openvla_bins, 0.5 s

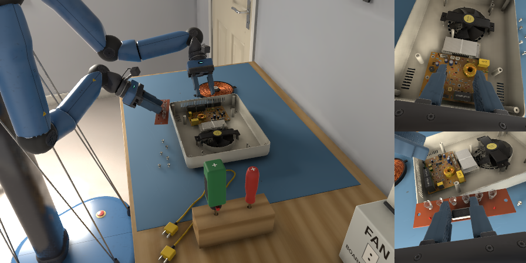R -140 -89 1180, 84 44 33, 2 57 -82, 31. L 30 -147 1236, 20 96 -17, -97 17 -16, 45. Base. Camera 690, -3 -82 -57

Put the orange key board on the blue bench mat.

113 161 164 127 108 114 1 119 162 106 133 152 150 121 128 128 128
